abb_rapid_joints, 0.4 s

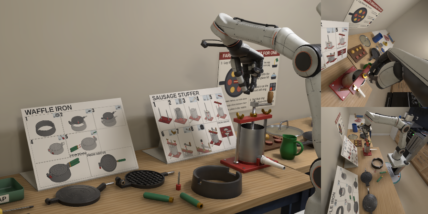R joints 1 14 71 -80 116 29, 588 -156 330, -21 -10 -97, 23 -97 4, 10, tips 21 51 176, 34 82 178, 9 82 177, -14 60 79, -31 59 72. Torso joints 445. Base. Camera -680 1251 691, 77 -59 -24, -60 -80 4
MoveAbsJ [0.8,14.0,71.1,-80.4,116.4,29.1], vmax, fine, tool0;
g_MoveTo 9.6;
Set_thumb [20.7,51.0,175.8];
Set_index [34.1,82.3,177.9];
Set_middle [9.2,81.6,177.0];
Set_ring [-14.1,60.5,79.4];
Set_little [-31.4,59.4,72.2];
Set_torso [444.9];
Set_base [0.0,0.0,0.0];

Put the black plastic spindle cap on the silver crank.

MoveAbsJ [4.3,14.5,72.4,-80.5,116.3,29.7], vmax, fine, tool0;
g_MoveTo 0.0;
Set_thumb [24.7,62.5,172.8];
Set_index [32.2,73.8,175.1];
Set_middle [9.1,77.8,175.5];
Set_ring [-14.3,60.1,79.4];
Set_little [-30.4,59.4,72.6];
Set_base [-0.2,0.1,0.0];
